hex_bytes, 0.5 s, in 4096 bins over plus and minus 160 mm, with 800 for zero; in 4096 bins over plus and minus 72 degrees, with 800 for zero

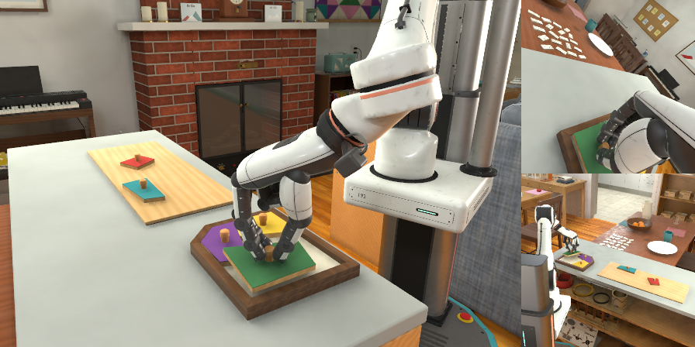R 11 302 529, -3 99 14, -90 -8 42, 5, tips 22 50 177, 33 77 178, 9 77 178, -14 61 79, -31 59 72. Camera 369, 0 34 94, 100 1 0

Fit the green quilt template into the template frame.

7F282885B7E78007C4FFF800800800800800800800800800800800800800800800
